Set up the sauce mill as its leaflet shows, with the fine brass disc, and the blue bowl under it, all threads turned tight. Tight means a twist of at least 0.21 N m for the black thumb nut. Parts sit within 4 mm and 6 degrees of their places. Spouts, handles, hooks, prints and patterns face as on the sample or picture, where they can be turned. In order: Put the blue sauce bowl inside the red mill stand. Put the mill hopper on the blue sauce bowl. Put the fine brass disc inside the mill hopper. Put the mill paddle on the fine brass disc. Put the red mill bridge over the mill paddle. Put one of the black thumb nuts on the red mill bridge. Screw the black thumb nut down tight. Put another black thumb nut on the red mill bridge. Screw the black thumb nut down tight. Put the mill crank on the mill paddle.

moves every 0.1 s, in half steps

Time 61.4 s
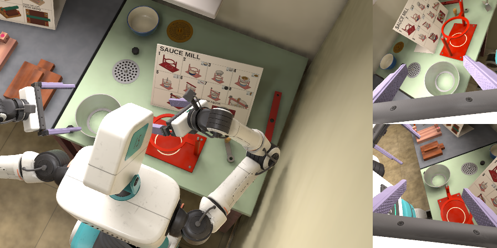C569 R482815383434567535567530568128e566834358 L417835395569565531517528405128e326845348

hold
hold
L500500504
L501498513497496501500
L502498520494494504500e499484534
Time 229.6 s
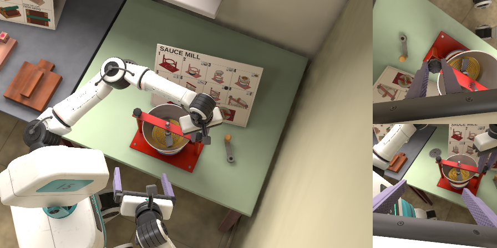C569 R472816336482567572595530496128e509834256 L517863381500600499402500480028e452812415

L498500499501608498500
L498500499501608498500
L498500499499608497500
L498500499499608497500
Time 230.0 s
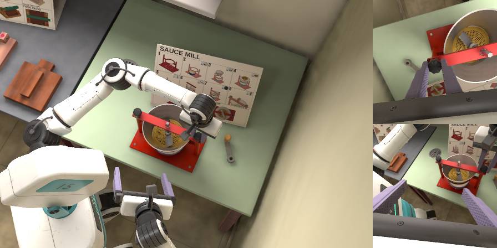C569 R472816336482567572595530496128e509834256 L517863381500600500418500557028e452813415

L498500499499608497500
L498500499498608499500
L498500499500608500500
L498500499500602500500
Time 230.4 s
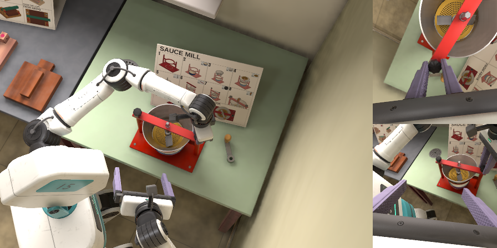C569 R472816336482567572595530496128e509834256 L517863381501600500484500599028e453815415

L498500499500578500500
L498500499500550500500
L498500499500526500500
hold
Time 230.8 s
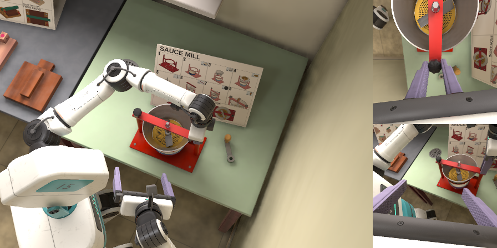C569 R472816336482567572595530496128e509834256 L517863381501600500526500597028e453816416

hold
L498500499498494499514
L498500499498482499500
L498500499499446502500e499490497
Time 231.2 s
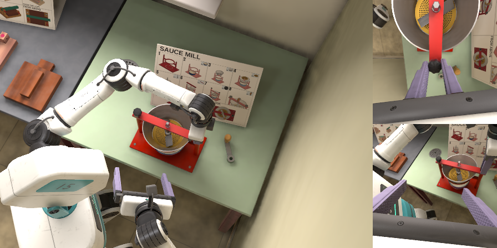C569 R472816336482567572595530496128e509834256 L517863381501600499521500598028e453816416

L498500499499410502500
L500500500500392500500
L502500501498390499500
L502500501497390501500
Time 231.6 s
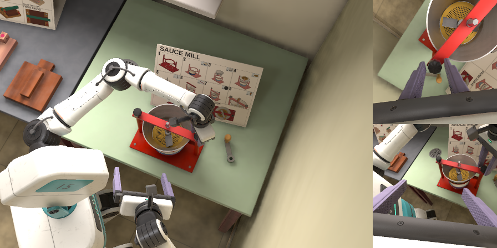C569 R472816336482567572595530496128e509834256 L517864381501600500450501587042e452814416

L500500500499390502500
L500500500500392500500
L500500500500392500500e496486498
L500500500498390499500
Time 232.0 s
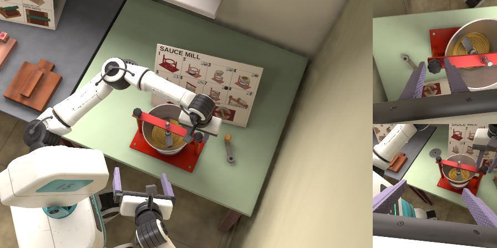C569 R472816336482567572595530496128e509834256 L517864381500600500403501523042e452812415

L500500500498390499500
L500500500499392502500
L500500500499392502500
L500500500500392500500
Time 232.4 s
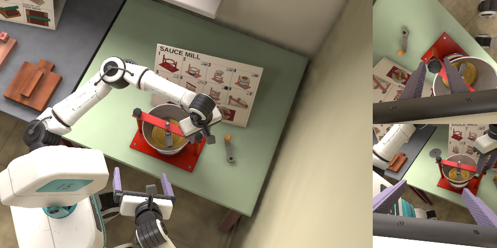C569 R472816336482567572595530496128e509834256 L517864381500600500417500445042e451810415

L500500500500392500500
L500500500500390500500e494484498
L500500500500390500500
L500498500498392499500
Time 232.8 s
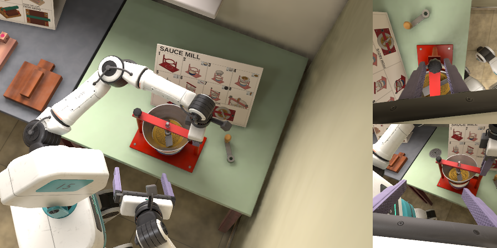C569 R472816336482567572595530496128e509834256 L517864381501600500483500401042e450808415

L500500500497392501500
L500500500499392502500
L500500500500392500500
L501500498500390500500
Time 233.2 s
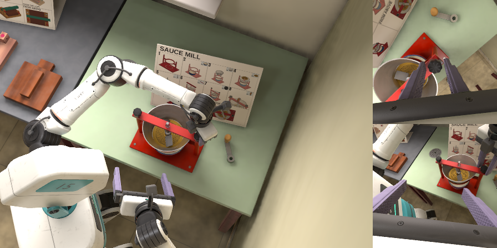C569 R472816336482567572595530496128e509834256 L517864381501600499560499420042e450806414

L500500500499390502500e492480492
L500500500499392502500
L500498500500392500500
L500500500500392500500
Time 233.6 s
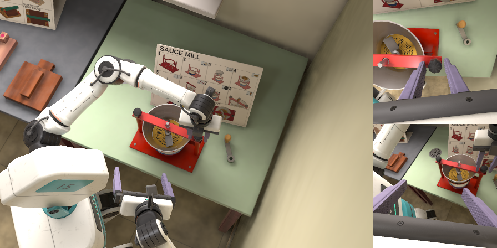C569 R472816336482567572595530496128e509834256 L517863381501600499599499489042e449802413

L500500500500396500500
L500500500500420500500
L500500500499450502500
L500500500499476502500
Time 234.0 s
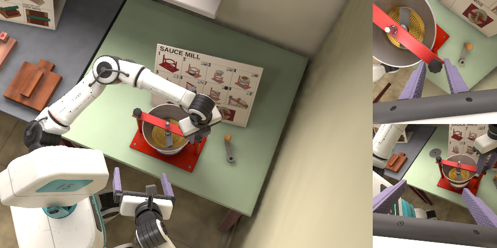C569 R472816336482567572595530496128e509834256 L517864381500600499588500547042e448800412

L500500500500492500500
hold
hold
L500500500500506500482
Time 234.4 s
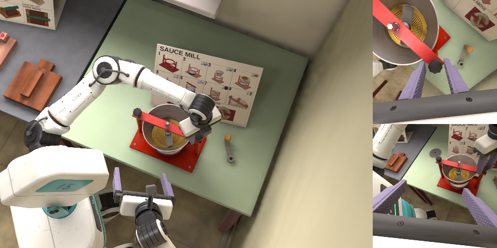C569 R472816336482567572595530496128e509834256 L517864381500600500587500550042e448800412

L500500500500518500500
L500500500500554500500
L500500500500588500500
L500500500500604500500
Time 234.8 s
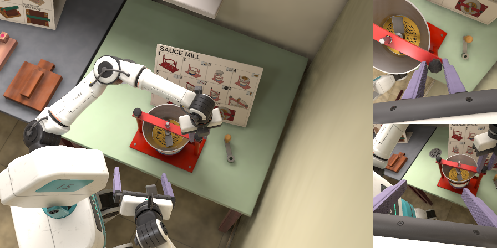C569 R472816336482567572595530496128e509834256 L517863381500600499599500514030e449801412

L498500499501608498500
L500500500501610498500
L500500500501610498492
L500500500501610498500
